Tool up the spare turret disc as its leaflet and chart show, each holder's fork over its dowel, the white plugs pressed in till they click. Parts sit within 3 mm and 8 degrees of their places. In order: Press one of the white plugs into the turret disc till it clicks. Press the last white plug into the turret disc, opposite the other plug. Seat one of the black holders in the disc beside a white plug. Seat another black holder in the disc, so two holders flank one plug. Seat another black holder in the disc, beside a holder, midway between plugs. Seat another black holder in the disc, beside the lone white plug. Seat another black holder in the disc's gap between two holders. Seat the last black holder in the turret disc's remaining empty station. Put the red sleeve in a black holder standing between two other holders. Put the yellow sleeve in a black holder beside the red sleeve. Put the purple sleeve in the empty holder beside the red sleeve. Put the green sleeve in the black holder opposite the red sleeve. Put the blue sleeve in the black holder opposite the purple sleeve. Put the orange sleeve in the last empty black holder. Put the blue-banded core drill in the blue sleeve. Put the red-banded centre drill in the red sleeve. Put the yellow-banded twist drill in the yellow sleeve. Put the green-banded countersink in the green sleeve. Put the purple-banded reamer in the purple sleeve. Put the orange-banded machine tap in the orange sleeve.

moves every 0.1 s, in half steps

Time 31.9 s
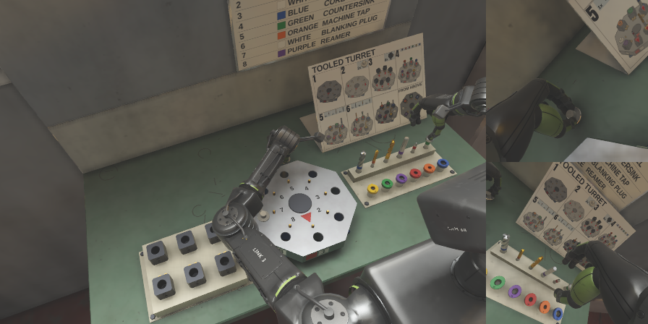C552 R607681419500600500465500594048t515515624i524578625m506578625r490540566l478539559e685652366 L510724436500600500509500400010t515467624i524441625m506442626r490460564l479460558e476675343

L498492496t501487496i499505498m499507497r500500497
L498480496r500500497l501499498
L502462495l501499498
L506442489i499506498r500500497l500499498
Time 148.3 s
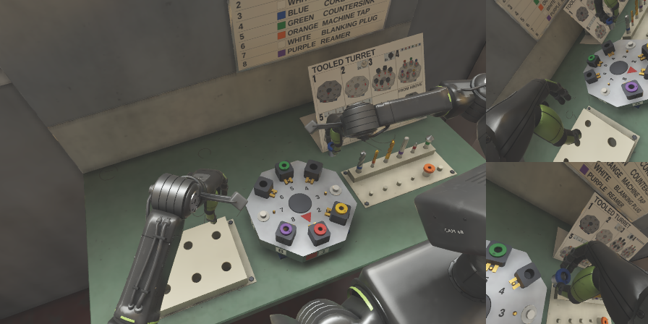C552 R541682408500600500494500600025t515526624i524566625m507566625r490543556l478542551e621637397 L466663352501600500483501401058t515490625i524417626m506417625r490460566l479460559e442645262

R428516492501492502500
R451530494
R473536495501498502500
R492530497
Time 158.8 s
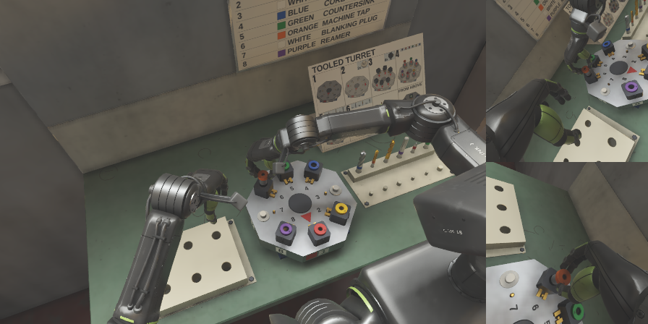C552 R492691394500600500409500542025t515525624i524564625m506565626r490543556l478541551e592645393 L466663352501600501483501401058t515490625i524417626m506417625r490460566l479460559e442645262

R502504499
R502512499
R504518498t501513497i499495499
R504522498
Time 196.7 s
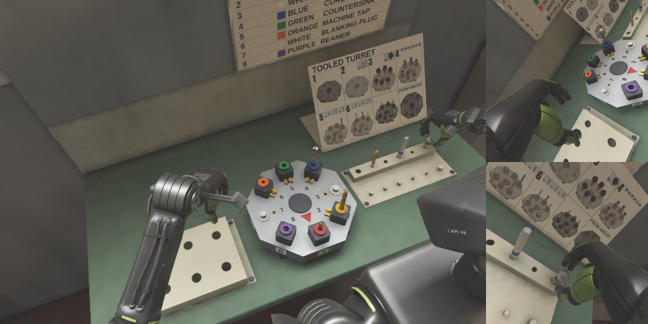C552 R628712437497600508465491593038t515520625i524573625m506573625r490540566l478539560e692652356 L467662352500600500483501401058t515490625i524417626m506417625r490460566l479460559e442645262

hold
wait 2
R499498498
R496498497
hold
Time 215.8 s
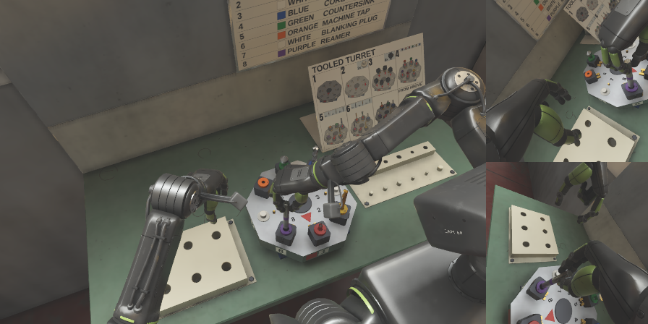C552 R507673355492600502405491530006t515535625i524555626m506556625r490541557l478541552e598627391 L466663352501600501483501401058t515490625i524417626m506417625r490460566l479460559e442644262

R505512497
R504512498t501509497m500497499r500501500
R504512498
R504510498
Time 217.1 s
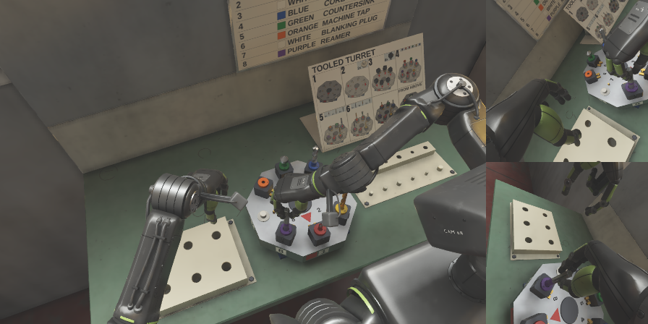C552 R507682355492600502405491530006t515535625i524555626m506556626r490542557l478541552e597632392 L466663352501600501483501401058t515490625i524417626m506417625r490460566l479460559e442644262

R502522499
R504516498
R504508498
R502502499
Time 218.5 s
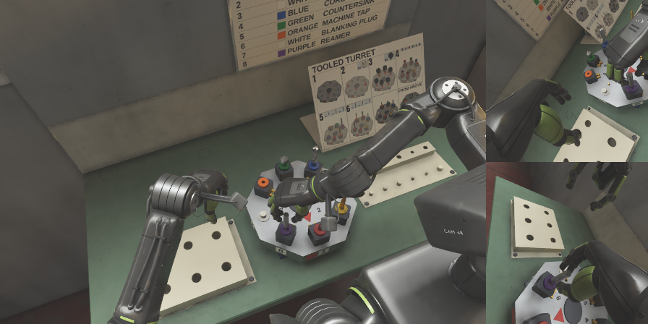C552 R507685355492600502405491530025t515526624i525566625m506566625r490540560l478541554e597634393 L466663352501600501483501401058t515490625i524417626m506417625r490460566l479460559e442644262

R502460499i499501500r500500505l501498505
R505450502t500501500l501498503
R516456510r500500502l501499503
R531474523500502500500r500500502
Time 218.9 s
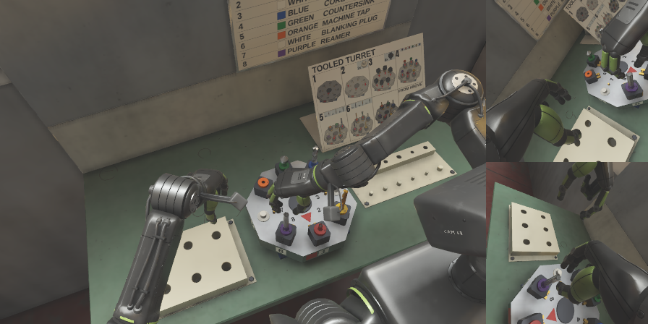C552 R508676356492600502405491530026t515527624i524567625m506567625r490540565l479539558e600629392 L466663352501600501483501401058t515490625i524417626m506417625r490460566l479460559e442644262

R551492538500504500500
R567506553500506500500
R575516562500510500500m500499500
R579518565500512500500
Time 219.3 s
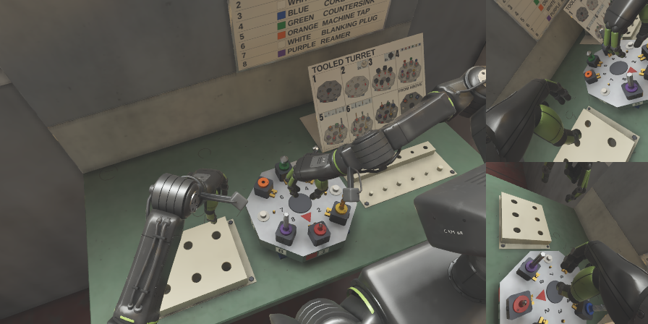C552 R521677368491600503407491535025t515527624i524567625m506567625r490540566l479539559e616631396 L466662352501600501483501401058t515490625i524417626m506417625r490460566l479460559e442644262

R581518564500512500500e594516503
R581518564501514497500
R581518564501514497500
R579518565500514500500
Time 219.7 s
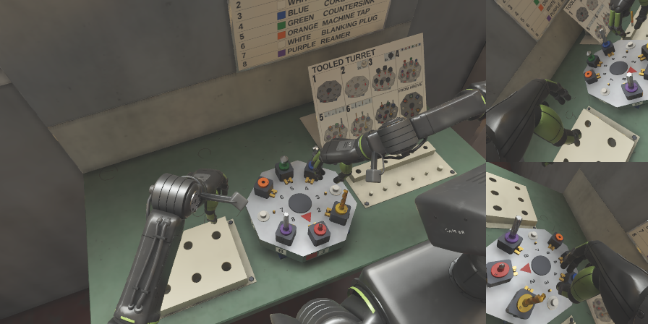C552 R538681382492600504411491544025t515527624i524567625m506566625r490540566l479539559e637635395 L466662352501600501483501401058t515490625i524417626m506417625r490460566l479460559e442644262

R580518567500514500500
R581518566500514500500
R581518566500514500500
R581520566499514498500
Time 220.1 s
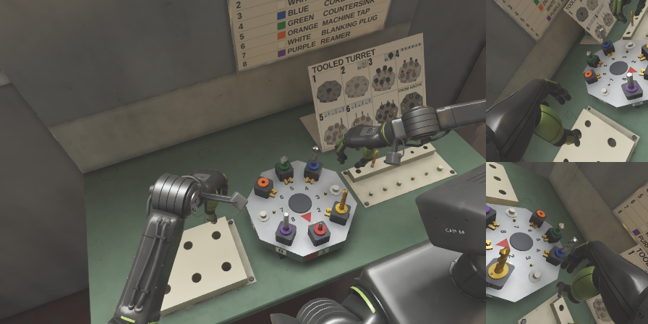C552 R555685398492600505416491553025t515527624i524567625m506566625r490540566l479539559e657641390 L466662352501600501483501401058t515490625i524417626m506417625r490460566l479460559e442645262

R580518567500514500500e568516462
R579520565502514499500e559510461
R576524564502512499500
R572532559500508500500
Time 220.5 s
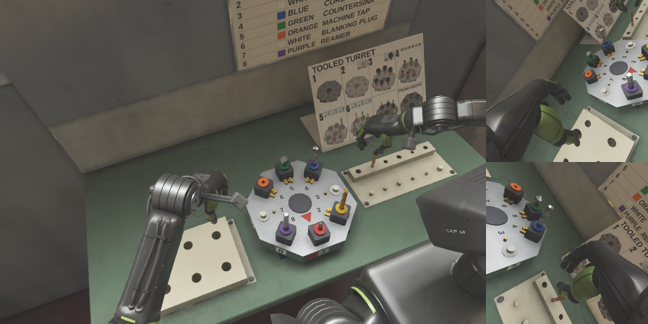C552 R572690413493600506422491561025t515527624i524567625m506566625r490540566l479539559e671645381 L466662352501600501483501401058t515490625i524417626m506417625r490460566l479460559e442645262

R555542543500506500500
R537548527
R517550512
R505548502
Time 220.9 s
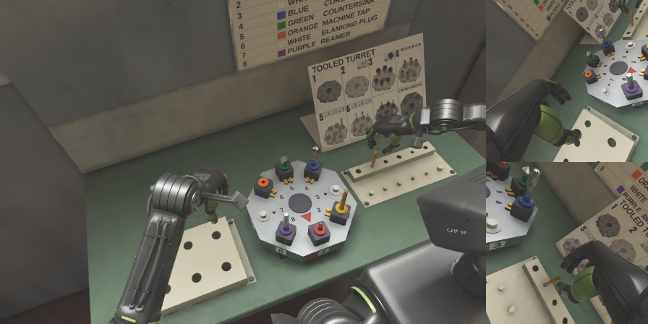C552 R581701420493600506423491563025t515527624i524567625m506566625r490540566l479539559e675649377 L467662352500600501483501401058t515490625i524417626m506417625r490460566l479460559e442645262

R501536497
R501520497
R501506497
R501500497
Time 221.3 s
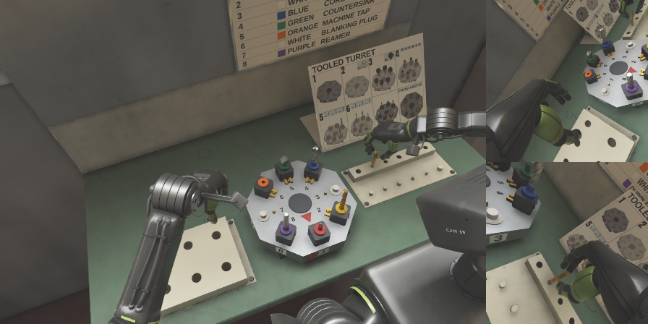C552 R581707420493600506423491564025t515527624i524567625m506566625r490540566l479539559e675651377 L466662352501600500483501401058t515490625i524417626m506417625r490460566l479460559e442645262

hold
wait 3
R499498498
hold
hold
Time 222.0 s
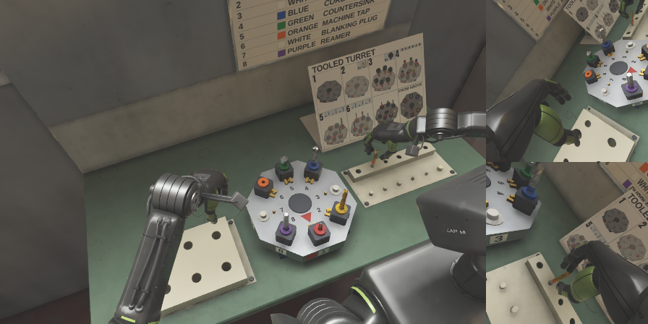C552 R580707420493600506423491564025t515527624i524567625m506566625r490540566l479539559e675651378 L466662352501600501483501401058t515490625i524417626m506417625r490460566l479460559e442645262

hold
Rt500504500i500496500m500495500
hold
Ri500495500m500495500
Rt500503500i500495500m500495500
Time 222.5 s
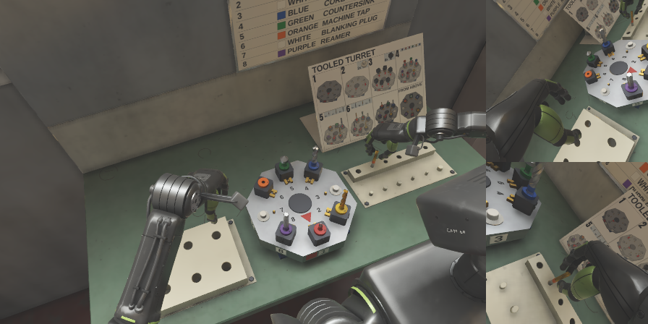C552 R580707420493600506423491564016t515531624i524562625m506561625r490540566l479539559e675651378 L466662352501600501483501401058t515490625i524417626m506417625r490460566l479460559e442645262

Rt500503500i500495500m500495500
Rt500503500i500495500m500495500
Rt500503500i500495500m500495500
Rt500503500i500495500m500495500
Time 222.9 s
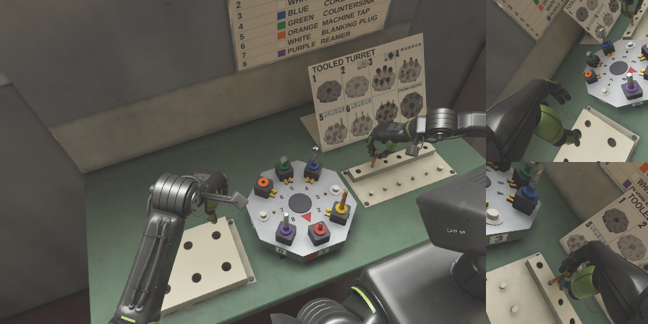C552 R580707420493600506423491564007t515534624i524556625m506555625r490540566l479539559e675651378 L466662352501600501483501401058t515490625i524417626m506417625r490460566l479460559e442645262

Rt500503500i500495500m500495500
Rt500504500i500495500m500496500
Rt499500500i500497500m500499500
Rt500503499i499498499m500499499r500500499l500500499
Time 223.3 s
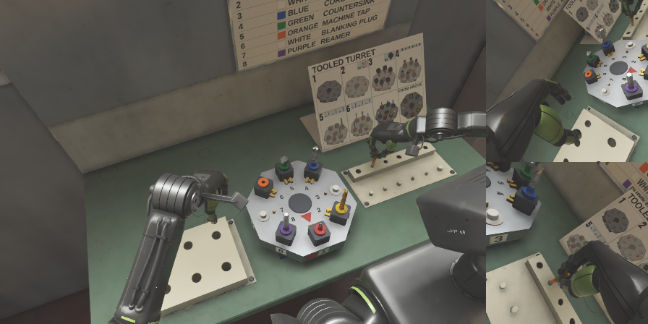C552 R580706420493600506423491564002t515535624i524553626m506552626r490540566l479539559e675651378 L466662352501600501483501401058t515490625i524417626m506417625r490460566l479460559e442645262

R502492499i499499499r500500497l500500498
R502482499t501506499i499498499m500497499
R502464499t500505499r500500497l500500498
R501444497l500501498
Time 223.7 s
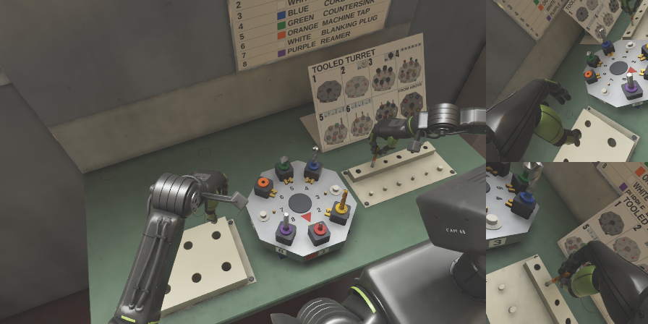C552 R581701420493600506423491564000t515537624i524553626m506551625r491540563l479539557e675650377 L467662352501600500483501401058t515490625i524417626m506417625r490460566l479460559e442645262

R496426497i499496499r499501498
R494416496e493466503
R487412495
R476414491
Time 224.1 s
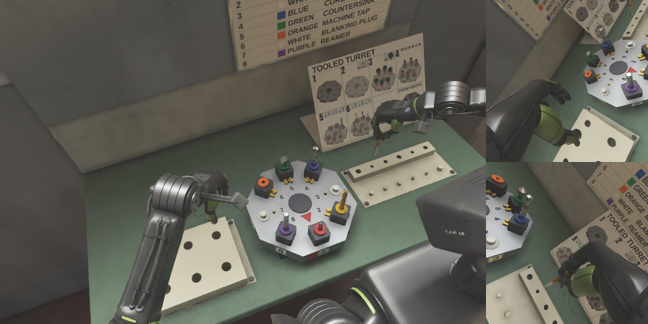C552 R578683419493600506423491563000t515537624i524553626m506551625r490541562l478540556e674644378 L467662352501600500483501401058t515490625i524417626m506417625r490460566l479460559e442645262

R464418488500498500500
R454426486500496500500
R446430483
R433434478500496500500
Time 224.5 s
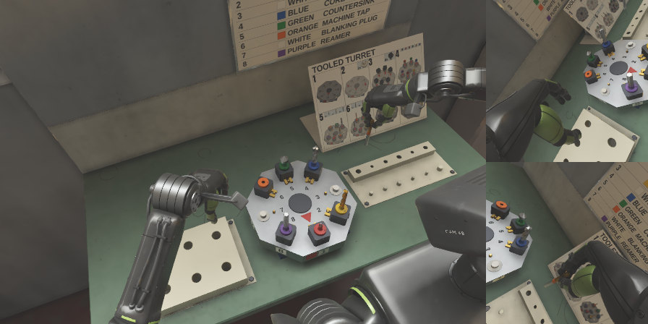C552 R567667416493600506422491562000t515537624i524553626m506551625r490541562l478540556e666637383 L466662352500600500483501401058t515490625i524417626m506417625r490460566l479460559e442645262

R423438476500496500500
R415446474500496500500
R410454472e415454526
R407458471501496502500e413458521
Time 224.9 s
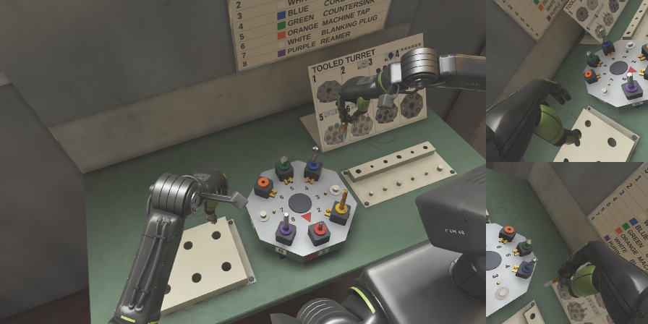C552 R547656410493600505420492560000t515537624i524553626m506551625r490541562l478540556e648627390 L466662352500600501483501401058t515490625i524417626m506417625r490460566l479460559e442645262

R404466470501496502500e407462514
R404472470500496500500
R404476470
R404482470501496502500
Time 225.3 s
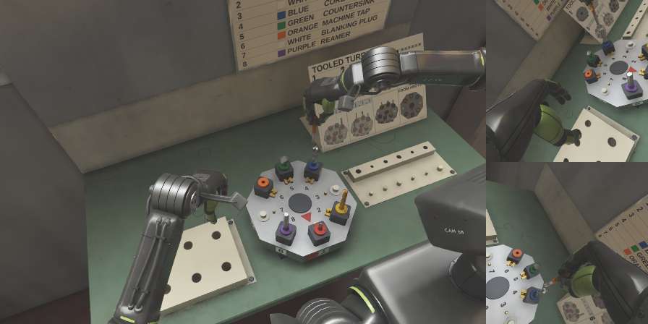C552 R525651403494600505418492557000t515537624i524553626m506551625r490541562l478540556e627620392 L466663352501600500483501401058t515490625i524417626m506417625r490460566l479460559e442645262

R407492471
R411500471501496502500t501504499
R419510474
R433520478501498502500
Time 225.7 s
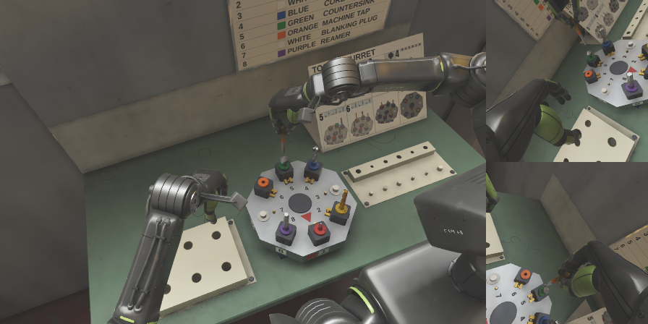C552 R505652397493600505417492555000t515536624i524553626m506551625r490541562l478540556e607618390 L466663352501600501483501401058t515490625i524417626m506417625r490460566l479460559e442644262

R442530481501498502500
R450540483501498502500
R462552485501498502500
R473564489501498502500
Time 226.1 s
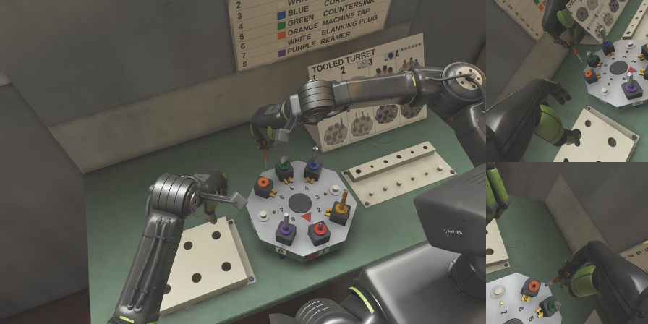C552 R495663394493600505416492554000t515536624i524553626m506551625r490541562l478540556e596622389 L466663352501600501483501401058t515490625i524417626m506417625r490460566l479460559e442644262

R483564492
R491558495
R498544496
R503528496
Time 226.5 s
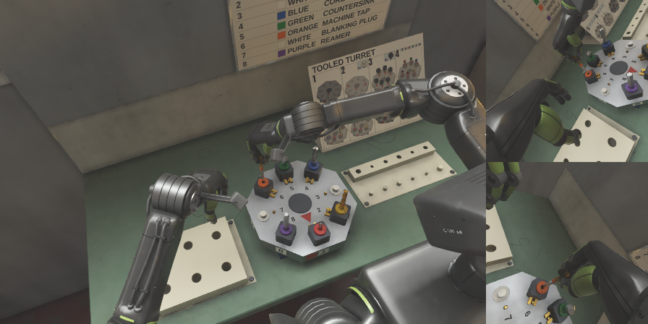C552 R492675394493600505416491553000t515536624i524553626m506551625r490541562l478540556e594628390 L466663352501600501483501401058t515490625i524417626m506417625r490460566l479460559e442644262

R504514498
hold
hold
hold
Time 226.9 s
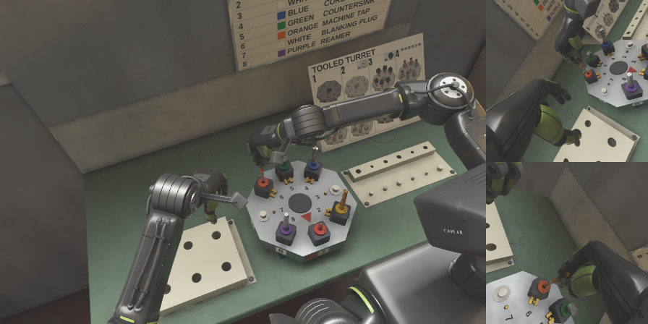C552 R492676393493600505416491554000t515536624i524553626m506551625r490541562l478540556e594629390 L466662352501600501483501401058t515490625i524417626m506417625r490460566l479460559e442644262

hold
hold
R506496499
hold
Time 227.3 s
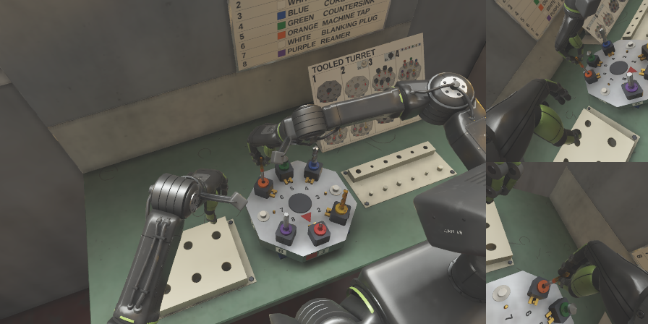C552 R493676394492600505416491554000t515536624i524553626m506551625r490541562l478540556e594629391 L466663352501600501483501401058t515490625i524417626m506417625r490460566l479460559e442644262

hold
hold
R503500496
R502502495
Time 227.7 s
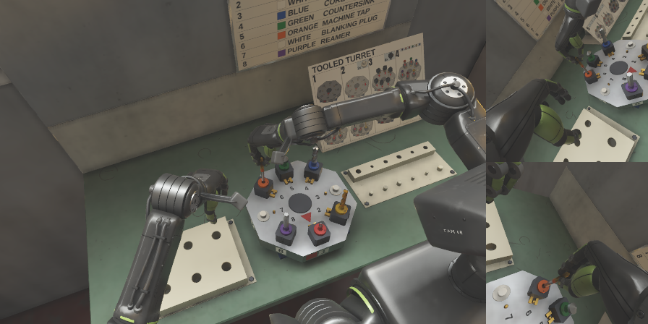C552 R493676393492600505416491554000t515536624i524553626m506551625r490541562l478540556e594629391 L466663352501600501483501401058t515490625i524417626m506417625r490460566l479460559e442644262

R502506495
R503508496
R504510498
R504510498
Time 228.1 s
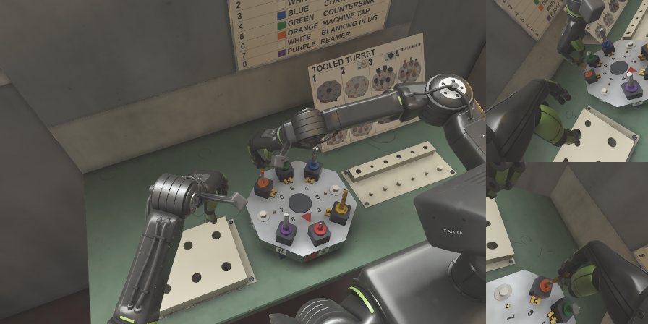C552 R492679393493600505416491553000t515536624i524553626m506551625r490541562l478540556e594630391 L466663352501600501483501401058t515490625i524417626m506417625r490460566l479460559e442644262

R502508499
R502504499
hold
hold
hold
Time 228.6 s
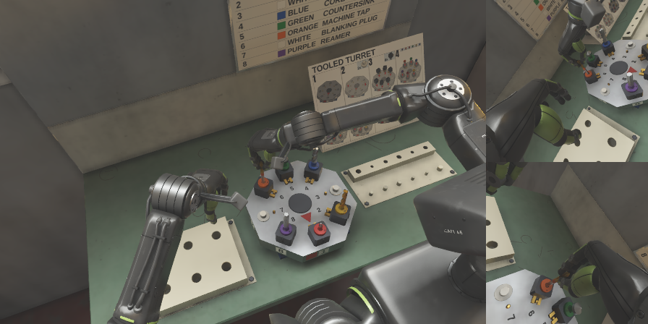C552 R492680393493600505416491554000t515536624i524553626m506551625r490541562l478540556e593631391 L466663352501600501483501401058t515490625i524417626m506417625r490460566l479460559e442644262

R504504500
R504512500
R504520500
R504524498
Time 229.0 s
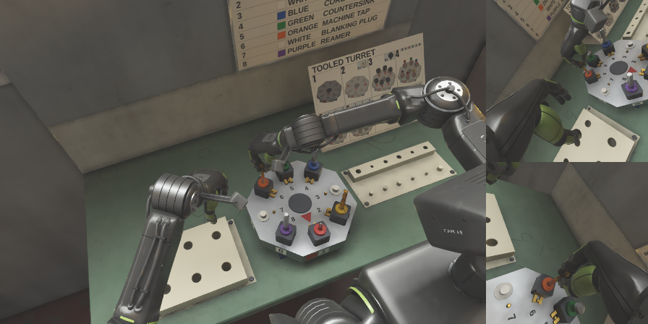C552 R492684393493600505416491554000t515536624i524553626m506551625r490541562l478540556e594633391 L466663352501600501483501401058t515490625i524417626m506417625r490460566l479460559e442644262

R504524498500498500500
R504522498
R504516498
R504508498
